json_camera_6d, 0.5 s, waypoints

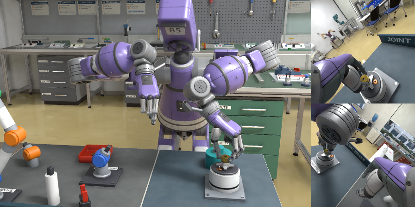R -11 46 1068, 1 96 29, 12 28 -95, 22, tips 15 21 124, 15 72 126, 6 43 74, -10 40 66. L 212 160 1022, 1 96 28, -88 -12 46, 20, tips 16 -28 124, 23 -63 125, 6 -63 125, -10 -42 57. Base. Camera 558, -1 -96 -29
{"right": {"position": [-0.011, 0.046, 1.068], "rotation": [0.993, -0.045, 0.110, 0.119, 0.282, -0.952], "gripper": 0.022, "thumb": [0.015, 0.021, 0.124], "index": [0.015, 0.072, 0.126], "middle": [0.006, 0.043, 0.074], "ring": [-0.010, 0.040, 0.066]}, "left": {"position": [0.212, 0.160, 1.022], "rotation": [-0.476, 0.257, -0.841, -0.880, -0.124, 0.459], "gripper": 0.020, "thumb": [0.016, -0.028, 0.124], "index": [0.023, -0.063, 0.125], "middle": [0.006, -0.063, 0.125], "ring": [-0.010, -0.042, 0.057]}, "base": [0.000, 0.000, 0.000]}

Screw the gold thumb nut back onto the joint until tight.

{"right": {"position": [-0.010, 0.046, 1.068], "rotation": [0.993, -0.045, 0.110, 0.119, 0.282, -0.952], "gripper": 0.021, "thumb": [0.015, 0.021, 0.124], "index": [0.015, 0.072, 0.125], "middle": [0.006, 0.044, 0.074], "ring": [-0.010, 0.041, 0.066]}, "left": {"position": [0.213, 0.160, 1.022], "rotation": [-0.974, 0.079, -0.212, -0.226, -0.276, 0.934], "gripper": 0.004, "thumb": [0.015, -0.054, 0.114], "index": [0.022, -0.053, 0.121], "middle": [0.005, -0.052, 0.120], "ring": [-0.010, -0.043, 0.055]}, "base": [0.000, 0.000, 0.000]}
